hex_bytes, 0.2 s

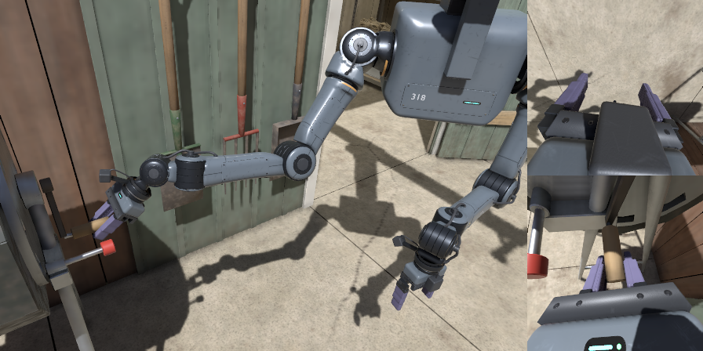R -380 644 695, -70 65 -30, -54 -20 82, 32. L 424 805 642, -2 100 1, -91 -1 -40, 94. Base. Camera 1389, 2 56 83, 100 -4 0

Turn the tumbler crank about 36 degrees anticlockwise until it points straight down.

7CA8D28356E17F66D0FEF800800800800800800000800800800
